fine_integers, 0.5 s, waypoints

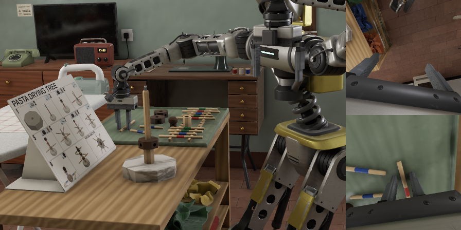R 437 -520 819, 0 0 -100, 78 -63 0, 29. L 300 345 1135, 0 0 -100, -42 91 0, 110. Base. Camera 1076 1549 1391, -37 -90 -24, -92 39 -4
43693,-52045,81939,28310,13580,-3,2924,30001,34473,113531,6808,-30666,58,11000,0,0,0

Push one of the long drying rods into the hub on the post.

43671,-52061,81860,28304,13576,9,24,30001,34481,113526,6808,-30666,59,11000,0,4,0
